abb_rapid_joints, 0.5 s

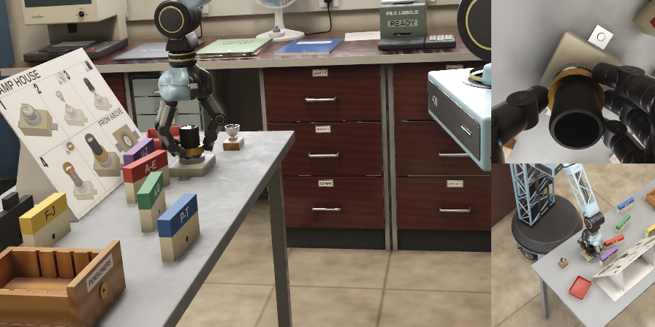R joints 48 45 20 99 -22 40 -28, 634 -385 861, 0 -1 -100, 98 20 0, 51, tips 0 -36 176, 30 27 176, 0 39 178, -30 25 176. Torso joints 500. Camera 493 1342 1337, 1 -96 -29, -100 1 -8
MoveAbsJ [47.9,45.0,19.6,98.8,-22.1,39.9,-28.3], vmax, fine, tool0;
g_MoveTo 51.4;
Set_thumb [0.0,-35.6,175.7];
Set_index [30.3,26.8,176.4];
Set_middle [0.0,39.2,178.4];
Set_ring [-30.3,24.8,176.5];
Set_torso [500.1];

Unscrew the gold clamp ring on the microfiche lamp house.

MoveAbsJ [56.9,48.5,32.6,97.9,-35.6,44.2,-76.0], vmax, fine, tool0;
g_MoveTo 36.4;
Set_thumb [0.0,-18.5,171.1];
Set_index [30.3,24.4,175.7];
Set_middle [0.0,23.0,175.2];
Set_ring [-30.3,24.3,175.9];
